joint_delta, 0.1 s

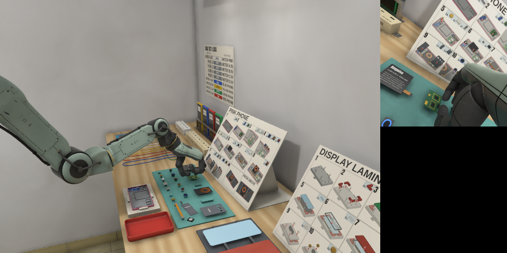R joints -46 25 76 -21 -69 34, 583 439 30, 2 0 -100, 97 23 2, 3, tips 22 41 129, 24 72 131, 8 53 89, -13 48 80. Torso joints 665. Camera 619 -723 603, -3 96 -29, 100 1 -5

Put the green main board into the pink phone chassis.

R500499494497510504500t500500500i500500500m500500499r500500499
